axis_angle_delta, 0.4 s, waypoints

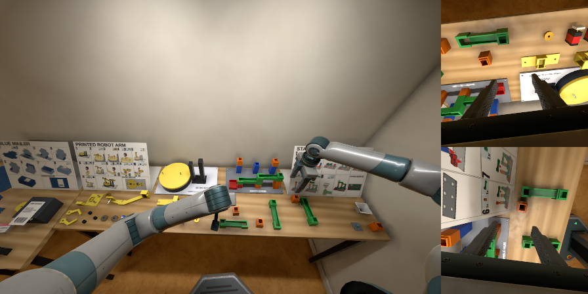R 538 -422 149, 0 0 -100, -99 15 0, 78. L 467 -21 151, 42 -2 -91, 5 100 0, 78. Base. Camera 138 -8 814, 72 -4 -69, -6 -100 0

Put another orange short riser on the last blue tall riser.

right position: -2.6 -3.5 -6.6; rotation: 0.02 0.08 -1.00 1.1
left position: 0.0 0.0 0.0
base: 0.0 0.0 0.0
